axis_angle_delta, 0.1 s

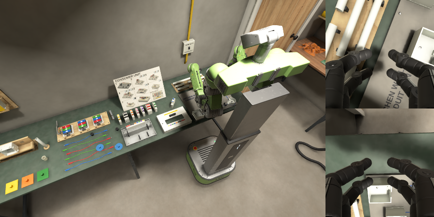R 473 -304 980, 0 0 -100, -100 -7 0, 24, tips 18 -20 146, 18 20 146, -18 21 147, -18 -20 147. L 493 47 954, 16 -35 -92, -91 -41 0, 25, tips 18 21 146, 18 -21 146, -18 -20 147, -18 20 147. Base. Camera -531 752 2161, 56 -20 -80, -34 -94 -1

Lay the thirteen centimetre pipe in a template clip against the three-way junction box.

right position: 0.0 0.0 0.0; gripper: 2.4; thumb: 0.0 0.0 0.0; index: 0.0 0.1 0.0; middle: 0.0 0.0 0.0; ring: 0.0 0.0 0.0
left position: 2.3 4.5 -1.0; rotation: 0.71 0.25 -0.66 13.7; gripper: 2.5; thumb: 0.0 0.0 0.0; index: 0.0 0.0 0.0; middle: 0.0 0.0 0.0; ring: 0.0 0.0 0.0
base: 0.0 0.0 0.0
